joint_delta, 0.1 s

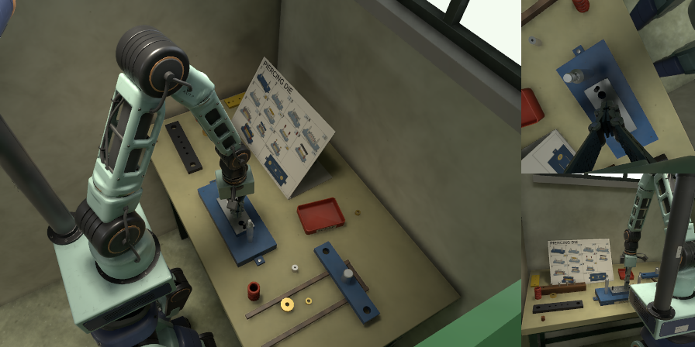R joints -15 24 -4 138 6 18 -69, 342 61 82, 1 0 -100, -96 27 -1, 0. Torso joints 415. Base. Camera 91 -506 1099, 30 52 -80, 88 -48 2

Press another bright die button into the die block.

R506532507497503475498500 T499
